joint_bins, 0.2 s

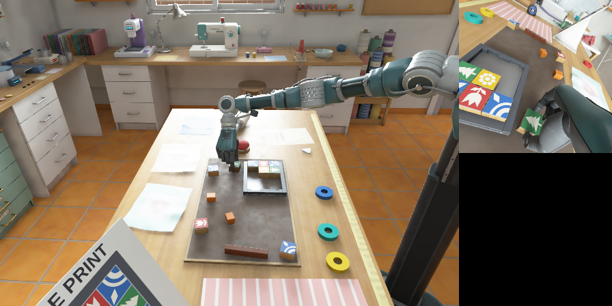R joints -20 64 36 37 102 -86 -89, 233 -682 37, -6 15 -99, 92 40 0, 25, tips 15 19 124, 15 75 125, 6 43 74, -10 40 66, -21 39 60. Torso joints 777. Base. Camera 1010 -97 702, -66 -52 -54, -61 79 -2

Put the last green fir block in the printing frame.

129 128 127 127 128 128 127 50 128 131 128 128 124 128 128 128 128 128 128 128 128 128 128 128 128 128 128
